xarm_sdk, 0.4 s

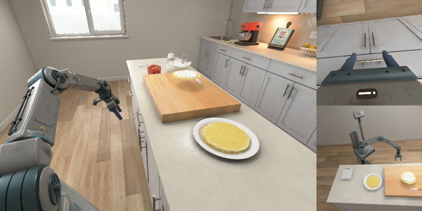R 664 326 847, 29 -28 -92, 71 70 1, 80. Camera 40 -340 1422, 74 45 -50, 52 -86 0
arm.set_servo_cartesian([663.9, 326.3, 847.0, 179.6, 23.6, 134.5])
arm.set_gripper_position(618)

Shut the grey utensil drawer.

finish()
